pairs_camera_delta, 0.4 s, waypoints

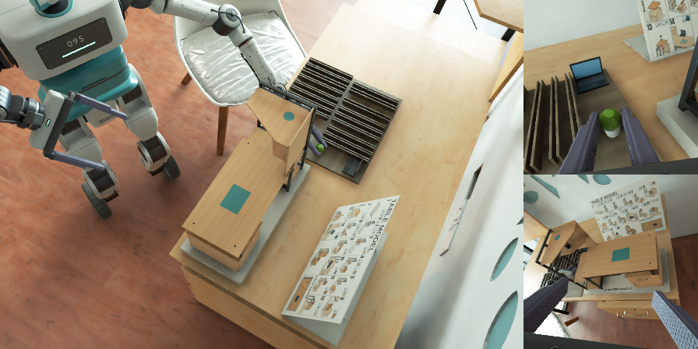R -371 -81 1112, 72 27 64, -44 89 12, 128. L 212 -95 1670, 60 78 18, -70 62 -36, 33. Base. Camera 1457, 3 -47 -88

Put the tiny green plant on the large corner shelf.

R: position x=+0 y=+0 z=+0 | L: position x=+0 y=+0 z=+0 rotation rx=+0.0 ry=+0.0 rz=-0.1 grip=-3 | base forward=+0 left=+0 turn_left=+0.0
